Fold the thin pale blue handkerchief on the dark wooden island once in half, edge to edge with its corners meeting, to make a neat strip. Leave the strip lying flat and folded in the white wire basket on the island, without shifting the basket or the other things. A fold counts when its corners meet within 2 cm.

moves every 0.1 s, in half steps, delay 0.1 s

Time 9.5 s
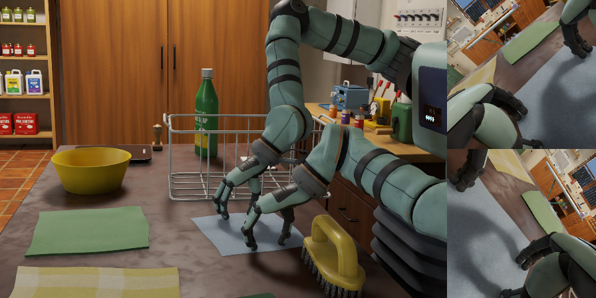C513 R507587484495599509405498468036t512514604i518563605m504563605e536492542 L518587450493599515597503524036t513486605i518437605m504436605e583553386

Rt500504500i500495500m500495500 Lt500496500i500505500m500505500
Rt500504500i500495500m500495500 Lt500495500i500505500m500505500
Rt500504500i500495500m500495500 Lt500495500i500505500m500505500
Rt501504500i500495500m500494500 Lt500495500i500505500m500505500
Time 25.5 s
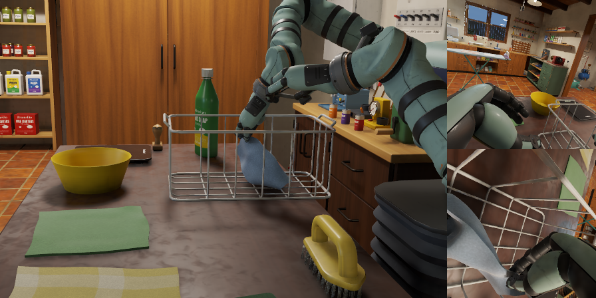C513 R510564539494574568439551439000t512531605i518542605m503539606e546486587 L526525465480552583598508518027t513481605i518441605m503440605e587550381

R463532496497492474500
R463532494495492476500
R465532494494492479500 L502496500
R465532494492492481500
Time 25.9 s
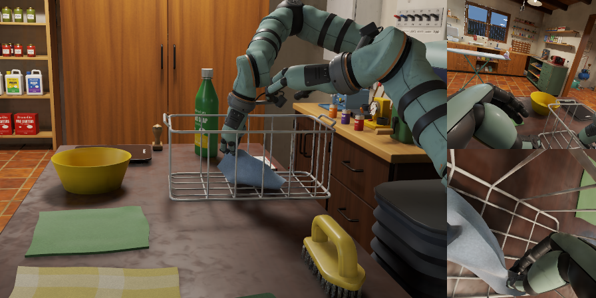C513 R503571538503575566452559435000t512531605i518542605m503539606e541493584 L526525465480552583598508518027t513481605i518441605m503440605e587550381

R465532494492494481500
R465532494492494481500
R467530491490494481500
R471528489492494483500
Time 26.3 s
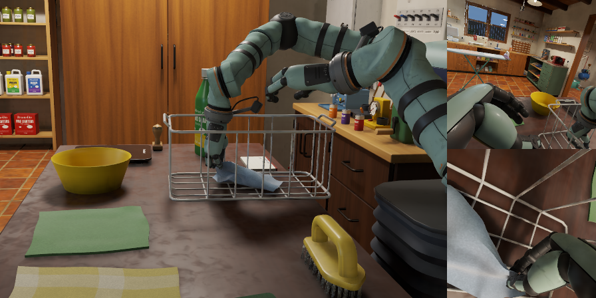C513 R495579536513578562465562430000t512531605i518542605m503539606e537503579 L526525465480552583598508518027t513481605i518441605m503440605e587549381

R475524491494494485500
R479520492495494486500
R489510495
R500500500498500500500
